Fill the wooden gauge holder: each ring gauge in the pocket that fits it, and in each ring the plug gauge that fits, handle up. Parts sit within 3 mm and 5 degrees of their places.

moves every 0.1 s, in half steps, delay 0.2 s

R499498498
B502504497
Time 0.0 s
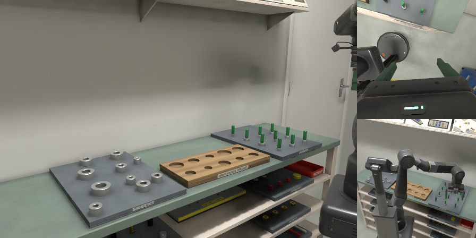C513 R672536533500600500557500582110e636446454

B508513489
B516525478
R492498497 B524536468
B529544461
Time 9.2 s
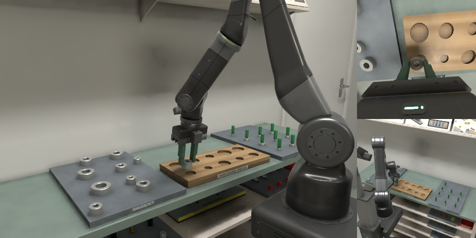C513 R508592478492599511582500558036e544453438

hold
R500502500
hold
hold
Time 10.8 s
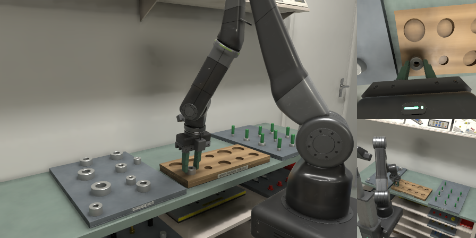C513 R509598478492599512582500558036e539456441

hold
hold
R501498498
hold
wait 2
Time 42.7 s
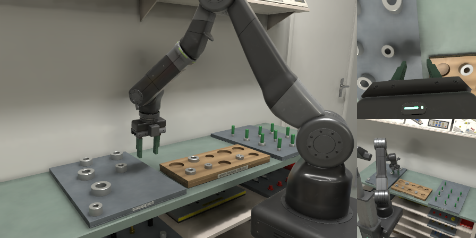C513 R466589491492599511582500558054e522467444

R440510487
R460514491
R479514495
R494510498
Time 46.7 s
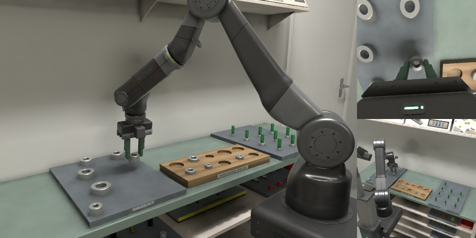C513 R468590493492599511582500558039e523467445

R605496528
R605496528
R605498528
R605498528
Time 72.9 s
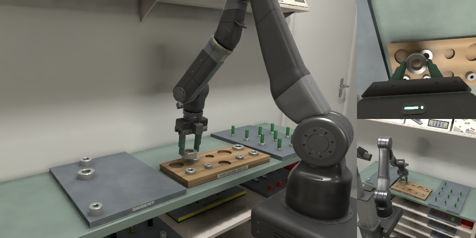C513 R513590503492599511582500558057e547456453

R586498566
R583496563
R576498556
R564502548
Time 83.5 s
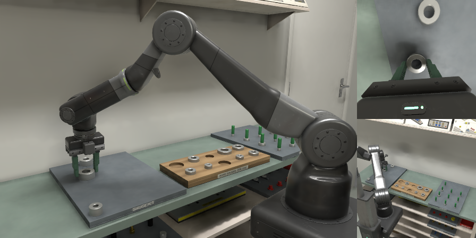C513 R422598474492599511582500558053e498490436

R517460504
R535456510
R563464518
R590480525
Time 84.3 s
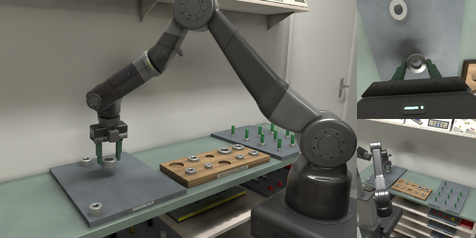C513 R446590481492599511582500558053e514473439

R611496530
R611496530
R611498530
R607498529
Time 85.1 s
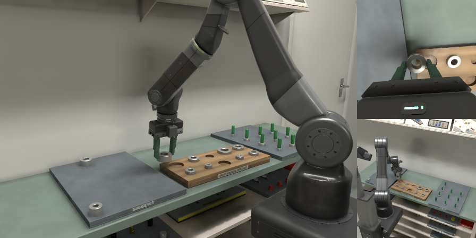C513 R490590493492599511582500558053e536459446

R527516507
R512514501
R503508500
hold
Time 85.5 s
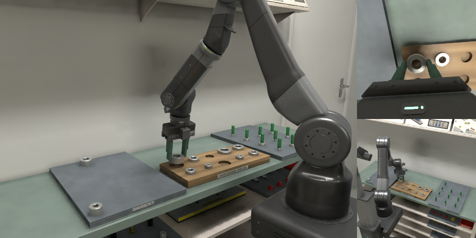C513 R497594495492599511582500558053e536460449

R501496498
hold
hold
hold
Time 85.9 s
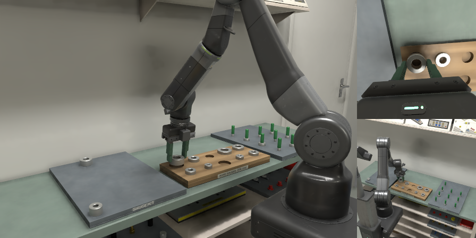C513 R497594495492599511582500558053e536460449

hold
R501498498
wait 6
R500500500
R500504500
R503508500
R504508498
R504508498
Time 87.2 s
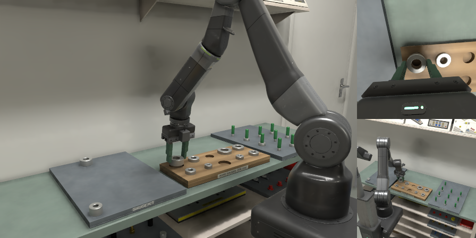C513 R497596495492599511582500558053e535461449

R501508498
R501508498
R501508498
R503504500
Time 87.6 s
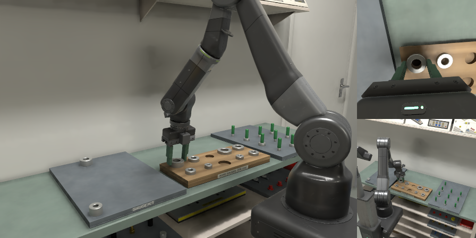C513 R497598495492599511582500558053e533462450

R503500500
hold
hold
R503496500
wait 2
R501498498
R501498498500500500510
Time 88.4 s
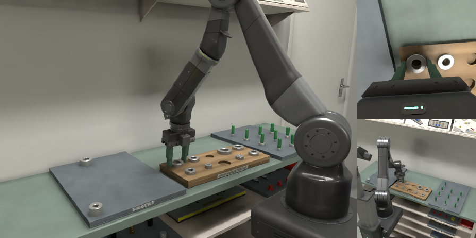C513 R497599495492599511582500558053e533462450

R501498498500500500509
hold
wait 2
R503492500
R503484500
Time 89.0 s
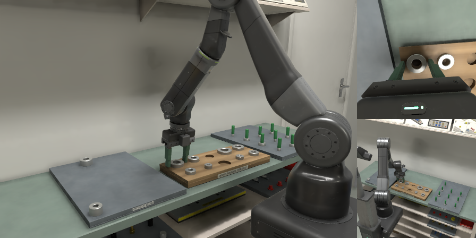C513 R497598495492599511582500558062e533462450

R494470501
R484458501500500500497
R459460503
R430470505
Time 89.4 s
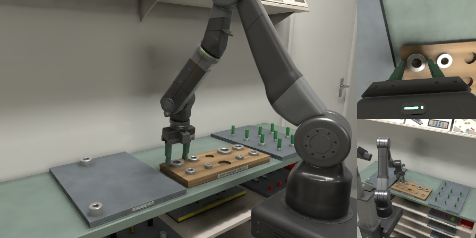C513 R496594495492599511582500558059e536460448

R409484507
R398494509
R394500508
R394500508
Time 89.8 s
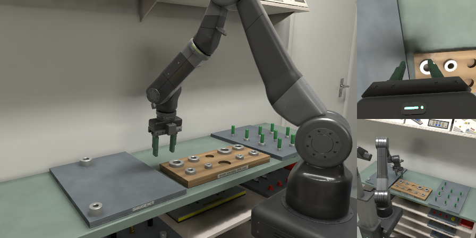C513 R480589497493599511582499558059e529464448

R395498509500500503500
R395498509
R394498508
R394498508
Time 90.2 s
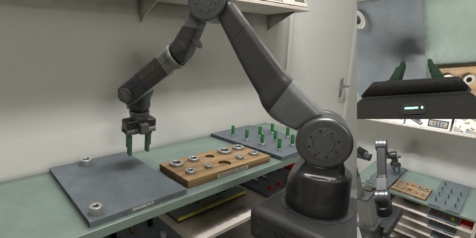C513 R457589499492599511582500558059e517473449

R395498509
R397498510
R405498509
R418500508
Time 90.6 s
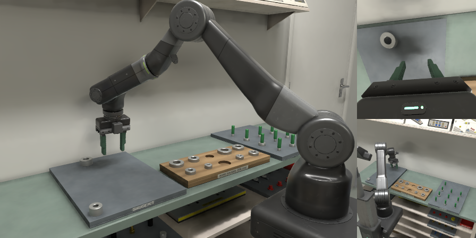C513 R431589501492599511582500558059e504487450

R435506505
R450512504
R469514502
R486512502
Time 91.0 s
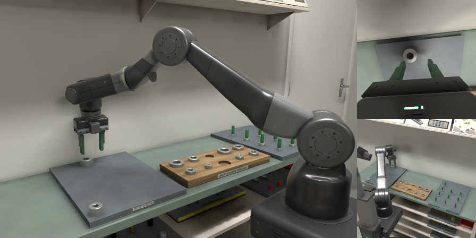C513 R417590502492599511582500558059e495501451

R499506502
hold
hold
hold
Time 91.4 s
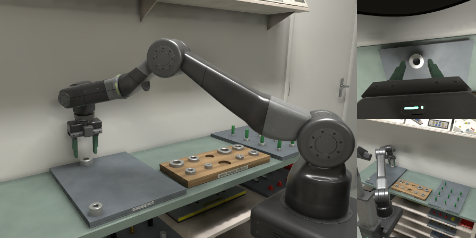C513 R413593502492599511582500558059e494504451

hold
R501504498
R501510498
R503518500
R503522500
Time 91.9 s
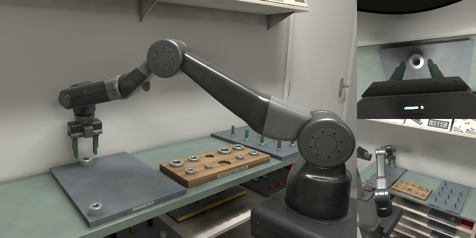C513 R413594502492599511582500558059e494505451

R503518500
R503510500
R503504500
hold
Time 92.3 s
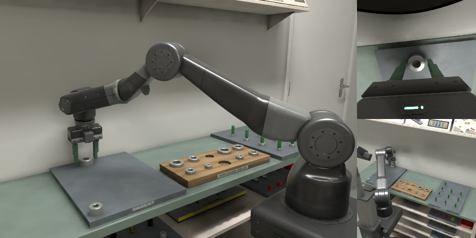C513 R413598502492599511582500558059e493507452

hold
R502496501500500500473
hold
R503498500
hold
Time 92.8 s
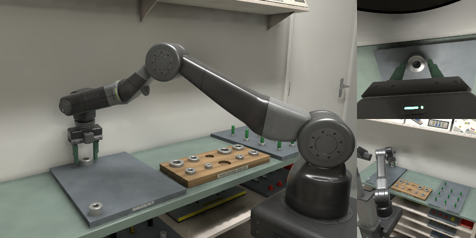C513 R413598502492599511582500558059e493507452

hold
hold
hold
hold
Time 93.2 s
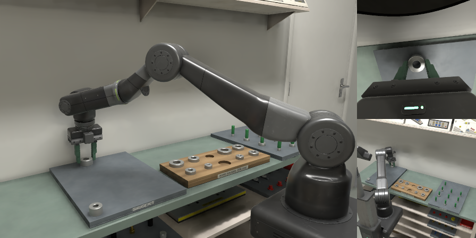C513 R413598502492599511582500558045e493507452

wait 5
R504496501
hold
hold
hold
R503484500
R506472499
R518460498
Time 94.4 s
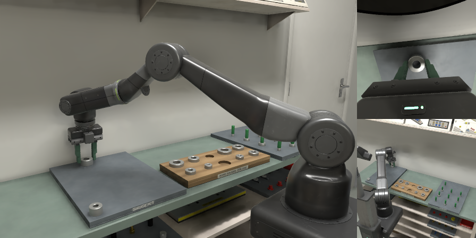C513 R413598502492599511582500558045e493506452

R538458498
R569466500
R594480498
R610492497
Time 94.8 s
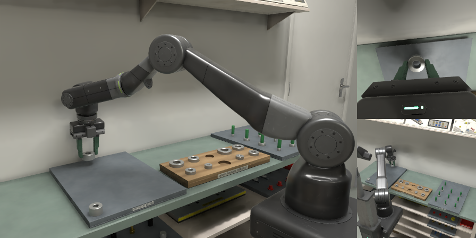C513 R419591502492599511582500558045e499496451

R616496496
R617496497
R617496497
R616498499
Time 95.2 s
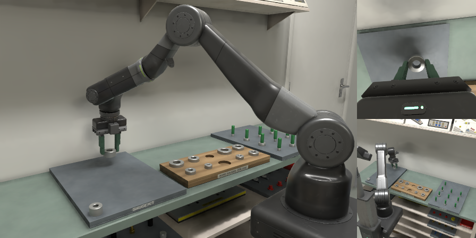C513 R442590502491599511582500558045e512479450

R614498498
R616496496
R616496496
R616498499
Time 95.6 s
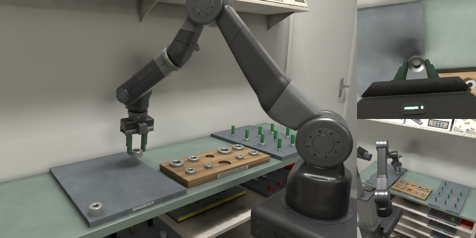C513 R466590501491599511582500558045e524468450

R616498499
R616498496
R616496496
R614496498
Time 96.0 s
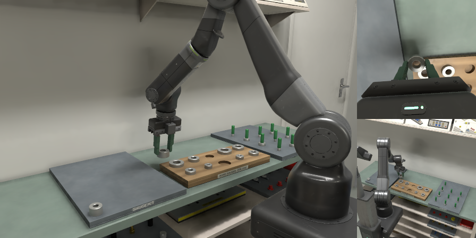C513 R491590501491599511582500558045e537460450

R614498498
R616498496
R613498497
R603498497
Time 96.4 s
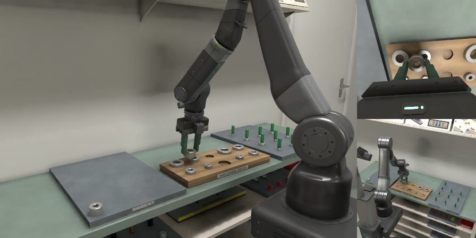C513 R515590501491599511582501558045e549454450

R590502498
R570510498
R550516499
R528518498
